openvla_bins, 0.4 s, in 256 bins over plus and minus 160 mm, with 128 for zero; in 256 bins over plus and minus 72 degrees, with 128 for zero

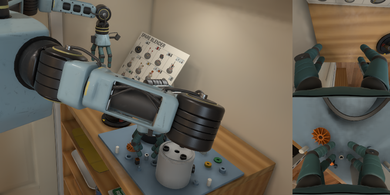R 3 176 882, -11 89 43, 99 11 2, 28, tips 18 -22 131, 19 23 131, -19 22 131, -19 -22 131. L -212 -169 1244, -10 90 43, 52 42 -75, 91, tips 18 53 131, 19 -54 131, -19 -53 131, -19 53 131. Base. Camera 577, 10 -89 -44

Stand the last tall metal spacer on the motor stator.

128 128 128 128 128 128 28 128 134 128 128 124 128 128 124 128 128 132 128 128 128 128 128 128 128 208 128 128 128 128 128 128 128 128 128 128 128 128 128 128 128
